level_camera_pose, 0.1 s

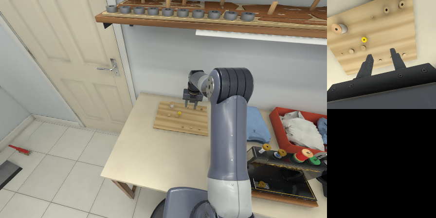R 171 625 588, 2 100 6, 99 -1 -16, 44. Base. Camera 766, 0 75 67, 100 0 0
R543656397502600506599499484044 B500500500

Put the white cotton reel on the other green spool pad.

R534661406501600508599500484044
